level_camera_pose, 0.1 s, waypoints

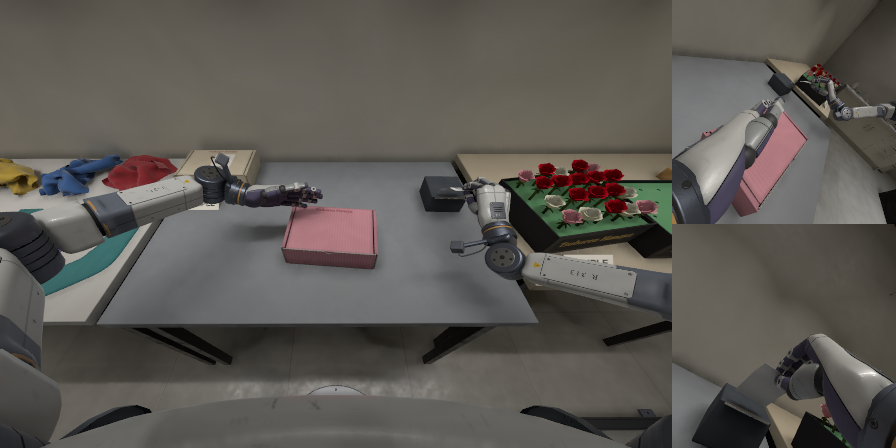R 366 427 482, 3 44 90, 1 -90 44, 0, tips 16 42 124, 21 53 125, 4 53 125, -13 50 121, -28 51 109. L -97 428 385, 69 34 -64, -65 -11 -75, 30, tips 55 -104 74, 27 -143 97, 4 -153 102, -18 -145 98, -40 -123 85. Base. Head 0 50. Camera 592, 0 76 65, 100 0 0
R592607370503544590501410544000t500500500i500500500m500500500r500500500l500500500 L476607346569534436435489425030t500500500i500500500m500500500r500500500l500500500 B500500500 E500500

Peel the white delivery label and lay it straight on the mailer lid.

R588605368503544590502410544000t501510496i499493497m500496498 L475607346569534436435489425030t500500501i500500501m500501500r500501500l500500499 B500499500 E499500
